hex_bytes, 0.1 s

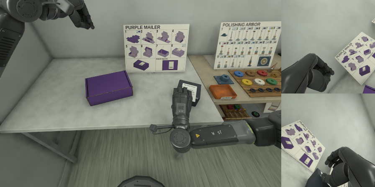R 170 436 378, 24 50 83, -1 -85 52, 24, tips 15 27 124, 21 66 125, 4 66 125, -13 67 122, -28 69 109. L -199 173 502, 16 87 47, -27 50 -83, 0, tips 14 -48 116, 25 -51 126, 3 -46 124, -13 -51 122, -28 -53 110. Base. Head 3 44. Camera 544, 0 74 67, 100 0 0

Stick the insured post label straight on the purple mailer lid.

8008007F7800800800BF08008008008008008008008008008008008008008008008008067F7800800800FF48008008008008008008008008008008008008008008007BF7F479C800800
